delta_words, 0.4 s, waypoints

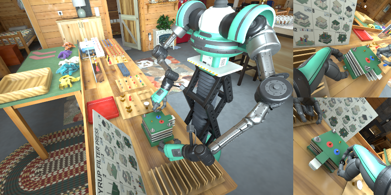R 44 615 718, 0 100 -1, -81 0 -59, 8, tips 18 30 107, 18 62 108, 6 44 66, -10 41 59, -21 41 53. L 75 632 499, -2 56 83, 97 -17 14, 45, tips 15 -17 124, 24 -77 125, 7 -77 125, -10 -40 66, -21 -40 59. Base. Camera 719, -3 58 81, 100 5 0

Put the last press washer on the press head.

R down 12 tipaway 0 close 8t501502498i501496498m500500500r501500501l501500500 L right 0 open 1t500500500m500500500r500500500l500500499 B500500500
